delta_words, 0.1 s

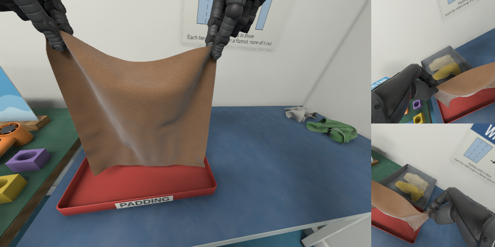R 51 14 257, -20 98 -4, -17 0 98, 0, tips 14 39 125, 24 47 125, 7 48 125, -10 43 56, -22 42 51. L -176 15 217, 21 98 4, 17 0 -98, 0, tips 16 -42 124, 24 -49 125, 6 -45 124, -10 -43 56, -22 -42 51. Base. Head -10 12. Camera 1130, 4 55 83, 100 -7 0

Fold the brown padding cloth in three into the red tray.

R away 1 tipaway 0t506536481i494484492m497483490r500500500l500500500 L away 1 tipaway 0 open 1t505462477i493520490m498516489r500500500l501501501 B497537501
